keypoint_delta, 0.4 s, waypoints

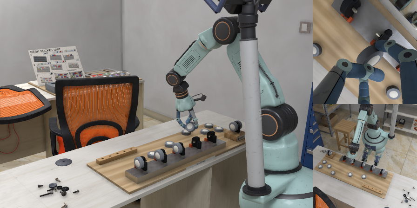R 175 599 1594, 32 94 11, -54 28 -79, 42, tips 0 24 115, 30 12 149, -29 14 149. Base. Camera 748, 0 30 95, 100 -2 0

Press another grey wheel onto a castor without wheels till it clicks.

R470538408545422559568456611t500500500i485498496m515497496 B500500500
